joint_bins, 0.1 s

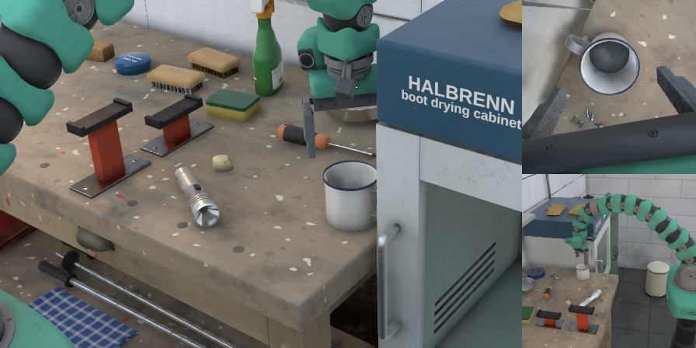R joints 12 18 0 14 1 23 -57, 669 -134 131, 0 1 -100, -70 71 0, 110. Torso joints 416. Camera -278 -814 769, 64 58 -50, 64 -76 -8

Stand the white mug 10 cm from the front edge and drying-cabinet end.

128 128 128 128 128 127 128 255 128
